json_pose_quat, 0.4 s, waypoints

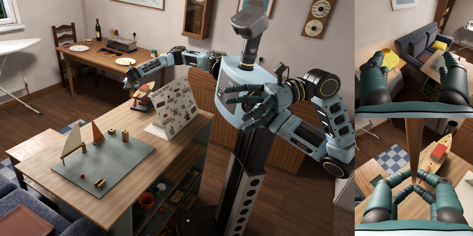R 491 -533 235, 0 -76 -65, -100 0 0, 6, tips 19 -11 130, 19 12 131, -19 6 128, -19 -6 128. L 306 408 618, 94 -10 -33, -9 -100 2, 112, tips 19 66 131, 19 -66 131, -19 -66 131, -19 66 131. Base. Camera 620 893 924, -26 -80 -54, -96 25 8
{"right": {"position": [0.491, -0.533, 0.235], "rotation": [0.293, 0.643, -0.642, 0.296], "gripper": 0.006, "thumb": [0.019, -0.011, 0.130], "index": [0.019, 0.012, 0.131], "middle": [-0.019, 0.006, 0.128], "ring": [-0.019, -0.006, 0.128]}, "left": {"position": [0.306, 0.408, 0.618], "rotation": [0.037, 0.814, -0.031, 0.579], "gripper": 0.112, "thumb": [0.019, 0.066, 0.131], "index": [0.019, -0.066, 0.131], "middle": [-0.019, -0.066, 0.131], "ring": [-0.019, 0.066, 0.131]}, "base": [0.000, 0.000, 0.000]}

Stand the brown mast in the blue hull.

{"right": {"position": [0.430, -0.625, 0.264], "rotation": [0.334, 0.552, -0.719, 0.256], "gripper": 0.000, "thumb": [0.019, -0.007, 0.129], "index": [0.019, 0.004, 0.128], "middle": [-0.019, 0.005, 0.127], "ring": [-0.019, -0.005, 0.128]}, "left": {"position": [0.307, 0.408, 0.618]}}
